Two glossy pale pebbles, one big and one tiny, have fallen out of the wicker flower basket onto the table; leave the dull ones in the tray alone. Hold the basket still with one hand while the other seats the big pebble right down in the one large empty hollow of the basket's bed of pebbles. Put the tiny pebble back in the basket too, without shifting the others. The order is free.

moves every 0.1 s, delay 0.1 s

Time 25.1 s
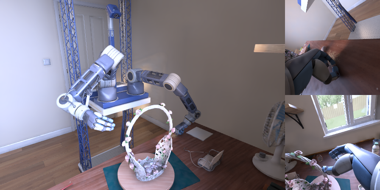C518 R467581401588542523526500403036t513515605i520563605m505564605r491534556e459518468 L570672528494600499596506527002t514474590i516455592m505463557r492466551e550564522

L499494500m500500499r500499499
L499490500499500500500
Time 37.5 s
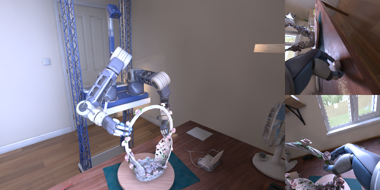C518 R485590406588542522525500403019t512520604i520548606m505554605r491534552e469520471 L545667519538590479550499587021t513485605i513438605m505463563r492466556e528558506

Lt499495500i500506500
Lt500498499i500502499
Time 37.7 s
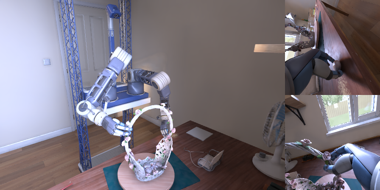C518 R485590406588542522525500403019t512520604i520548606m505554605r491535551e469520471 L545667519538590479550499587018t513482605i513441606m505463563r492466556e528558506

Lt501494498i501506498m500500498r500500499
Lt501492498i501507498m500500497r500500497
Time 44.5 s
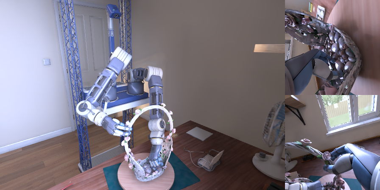C518 R484590406588542522525500403018t512520605i520547605m505554605r491535551e469520471 L522654421544588483562484577020t513484604i513439605m505463559r492466552e516546501

Li500509500
Lt500495500i500504500
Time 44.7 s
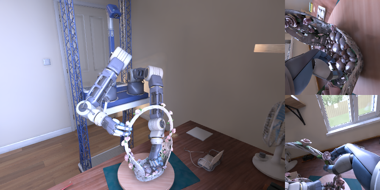C518 R484590406588542522525500403018t512520605i520547605m505554605r491535551e469520471 L521653421544588483562484577019t513483604i513439605m505463560r492466553e516546502

Lt500496500i500504500
Lt500496500i500503500
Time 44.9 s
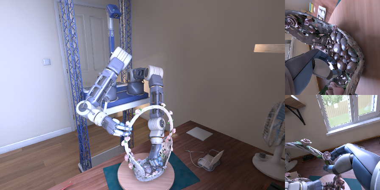C518 R484590406588542522525500403018t512520605i520547605m505554605r491535551e469520471 L521653421544588483562484577012t513479604i513445605m505464562r492467555e517546502

Lt500496500
Li500503499
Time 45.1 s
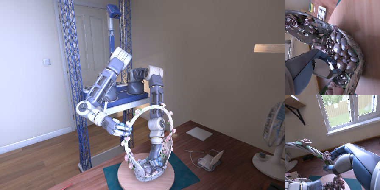C518 R484590406588542522525500403018t512520605i520547605m505554605r491535551e469520471 L521653421544588483562484577010t513477605i513446605m505463562r492467555e517546502

Lt500493498i501507498m500500498r500499498
Lt500498500i500502500m499500500r500499500
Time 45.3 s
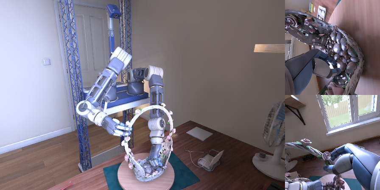C518 R484590406588542522525500403018t512520605i520547605m505554605r491535551e469520471 L521653421544588483562484577007t513475605i513448605m505463562r492467555e517546502

L499500501t500495498i500504499m500500498r500500499
L499502501t500496499i500503499m500500497r500500498
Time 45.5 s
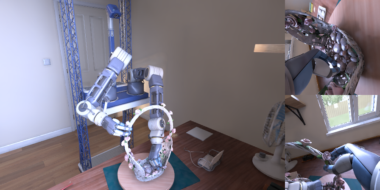C518 R484590406588542522525500403018t512520605i520547605m505554605r491535551e469520471 L521653421544588483562484577001t513471604i513451604m505463561r492466554e517546502

L499503501t500502501i500497501m500500501r500500501
L500503501i499495502m500500502r500500502
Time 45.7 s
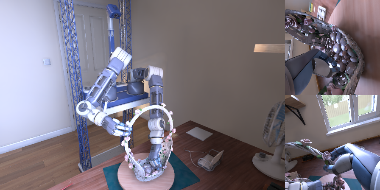C518 R484590406588542522525500403018t512520605i520547605m505554605r491535551e469520471 L521653421544588483562484577000t513469603i514453604m505463560r492466554e516546502

hold
L500500502m500500501
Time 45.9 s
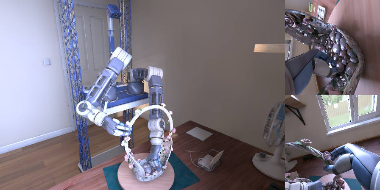C518 R484590406588542522525500403018t512520605i520547605m505554605r491535551e469520471 L521654421544588483562484577003t513472604i513450605m505464561r492466555e516547501

Lt500501500i500499500
Li500499500
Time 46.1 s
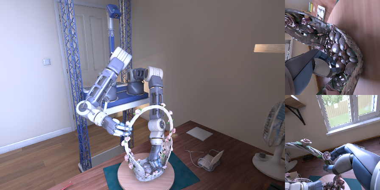C518 R484591406588542522525500403018t512520605i520547605m505554605r491535551e469520471 L521654421544588483562484577004t513473605i513448606m505463562r492466556e516547501

hold
L499498501
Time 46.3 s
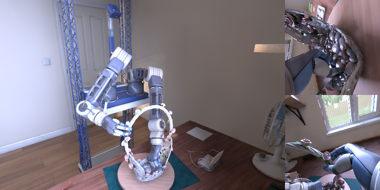C518 R484591406588542522525500403018t512520605i520547605m505554605r491535551e469520471 L521654421544588483562484577005t513473605i513448606m505464562r492466556e516547501

L498490502
Ri499498500 L496482503t500506500i500495500
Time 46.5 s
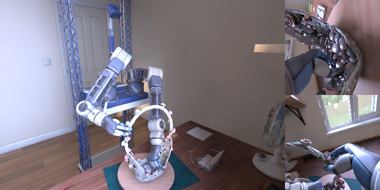C518 R484591406588542522525500403018t512520605i520547605m505554605r491535551e469520471 L521654421544588483562484577005t513473605i513447606m505463562r492466556e516547501

Rt501501500i500499500 L491476508
Rt500499500i500501500m500501500 L484475514
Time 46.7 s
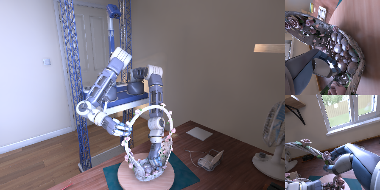C518 R484590406588542522525500403018t512520605i520547606m505554605r491535551e469520471 L521651421544588483562484577007t513475605i513446606m505463562r492466556e515544502

Rt500496500i500503499m500504500 L478474521
Rt500494500i500505499m500506500 L475475528
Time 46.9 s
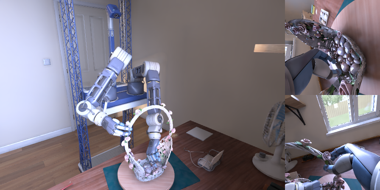C518 R484590406588542522525499403019t511519605i521548606m505554605r491535551e469520471 L517646424544588483562484577013t512479605i513443606m505463562r492466556e509537502

Rt501487499i500519499m500512500r500499502 L474477537
R499499501t501491499i500518500r500499503 L476480544
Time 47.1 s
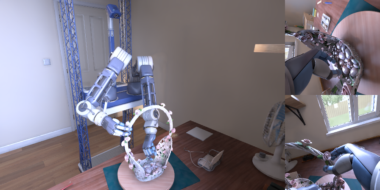C518 R484590406588542522525500403025t511516605i520550605m505558605r491535551e469520471 L512640429543588483562484577014t512479604i513443606m505463562r492466556e499528502

R494497500t501497500r500499503 L478483548
R489494499t501502500i499504500r500500503 L480485550
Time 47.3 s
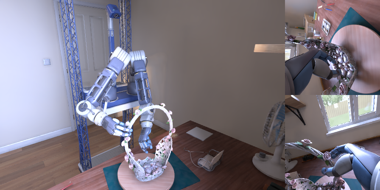C518 R484590406588542522525500403043t512509604i521564605m505565605r492534553e469520471 L507636438544588483562485577014t512479604i513443606m505463562r492466556e489521505

R485491498 L481487550e467478516
R481490497 L482489547
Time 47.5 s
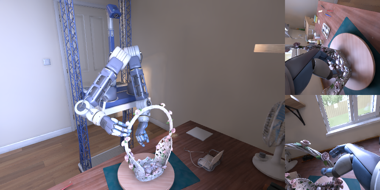C518 R482589406588542522525500403045t512509604i520568605m505567605r492534554e468519471 L502633448544588483562485577014t512479604i513443606m505463562r492466556e481515508

R474487495 L486492537
R468483493 L491494525
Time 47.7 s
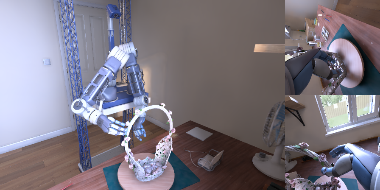C518 R478588405588542522525500403044t513511604i520568605m505567605r492534555e466519470 L498631458543588483562485577014t512479604i513443606m505463562r492466556e475511512

R464482492e481499493 L495496513
R465482492e481501493
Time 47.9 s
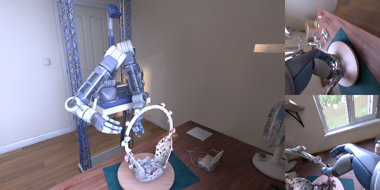C518 R472584403588542522525500403044t513511604i520568605m505567605r492534555e462518469 L497630464544588483561484577014t512479604i513443606m505463562r492466556e472508514

R472486494
R481489497
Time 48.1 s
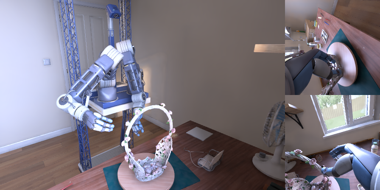C518 R464581401588542522525500403044t513511604i520568605m505567605r492534555e458518467 L496629465544588483562484577014t512479604i513443606m505463562r492466556e472508514

R490494499
hold
